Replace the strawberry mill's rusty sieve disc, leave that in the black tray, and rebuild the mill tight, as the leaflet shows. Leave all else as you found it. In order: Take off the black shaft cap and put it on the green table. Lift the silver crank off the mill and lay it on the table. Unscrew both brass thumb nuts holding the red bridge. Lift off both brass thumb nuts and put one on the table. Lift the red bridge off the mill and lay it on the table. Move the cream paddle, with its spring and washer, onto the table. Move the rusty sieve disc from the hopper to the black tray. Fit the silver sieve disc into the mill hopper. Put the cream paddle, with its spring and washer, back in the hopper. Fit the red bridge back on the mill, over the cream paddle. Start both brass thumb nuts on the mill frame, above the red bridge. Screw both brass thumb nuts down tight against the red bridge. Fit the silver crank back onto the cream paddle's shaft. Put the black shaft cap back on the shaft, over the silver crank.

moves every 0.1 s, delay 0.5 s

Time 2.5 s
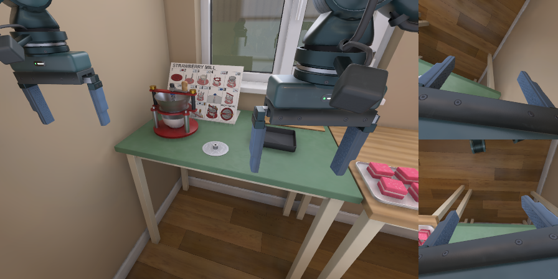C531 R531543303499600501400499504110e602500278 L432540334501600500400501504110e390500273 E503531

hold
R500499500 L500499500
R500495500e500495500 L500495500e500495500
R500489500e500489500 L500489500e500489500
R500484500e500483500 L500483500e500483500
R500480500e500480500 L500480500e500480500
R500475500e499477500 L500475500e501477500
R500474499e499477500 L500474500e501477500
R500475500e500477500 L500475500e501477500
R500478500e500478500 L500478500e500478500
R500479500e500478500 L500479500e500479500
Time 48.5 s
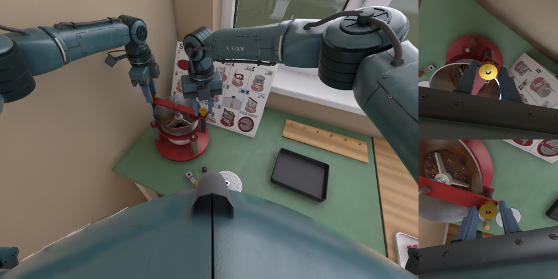C552 R493604359500600500598500517037e551531314 L449604379500600500506500600037e419536312 E501553

R500500500500477500500 L500500500500477500492
R500500500500456500500 L500500500501456500500e500496501
R500500500500446500500 L500500500501446500500
R500500500499444500500 L500500500501444501500
R500500500499444500500 L500500500501444501500e500498501
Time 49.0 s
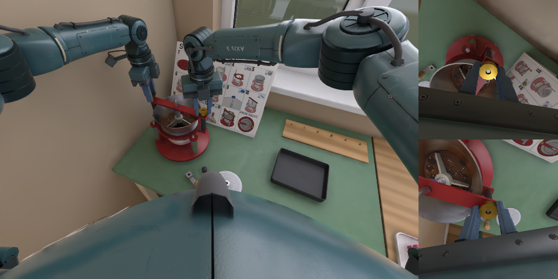C552 R493604359500600500598500518029e551531314 L449604379500600500505500600029e419536311 E501553

R500500500499444500500 L500500500501444501500
R500500500499444501500e500501500 L500500500501444501500e501496500
R500500500499443501500 L500500500501443501500
R500500500499444500500 L501500500500444501500
R500500500499443500500 L501500500500443500500e501496499
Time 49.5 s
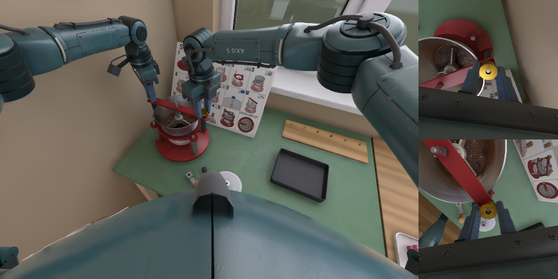C552 R493605359500600500562500578029e551532314 L449605379500600500438500578028e419535311 E501553

R500500500499443500500 L501500500501443501500
R500500500499443500500 L501500500501443501500
R500500500498443500500 L501500500500443500500e501497499
R500500500499444500500 L501500500500444500500
R500500500499443500500 L501500500501443500500
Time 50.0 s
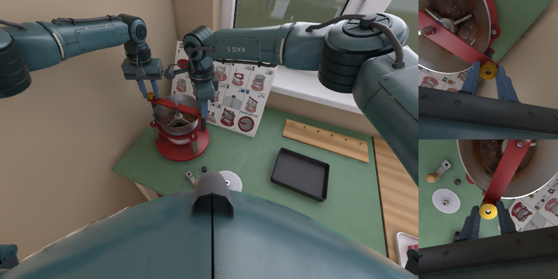C552 R493604359500600501456499590029e552533314 L449604379500600500403500478028e419533312 E501553

R500500500499443499500 L501500500501443500500e501495500
R500500500500444500500 L501500500501444500500
R500500500500447500500 L501500500501447500500
R500500500500466500500 L501500500501466500500
R499500500500487500500
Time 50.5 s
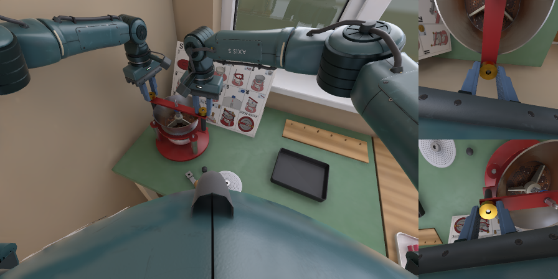C552 R493604359499600500402499519029e553534315 L449604379499600500459499409028e420532312 E501553

hold
L501500500500500500500
R500500500500500500500
hold
R500500500500500500510 L501500500500501500510
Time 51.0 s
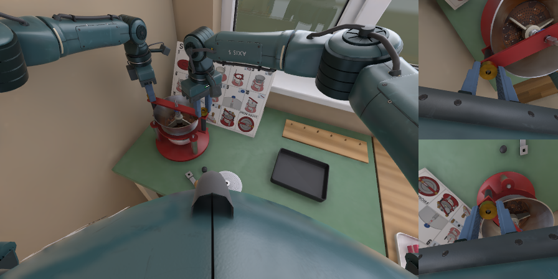C552 R494604359500600500424500435029e553536315 L449604379500600499547500412028e420531312 E501553

R499500500500500500508 L501500500500501500509
hold
hold
R501501500500504500500 L499500501500504500500
R501501500500523500500 L500500501500522500500
R500500500500544500500 L500500500500543500500e499501500
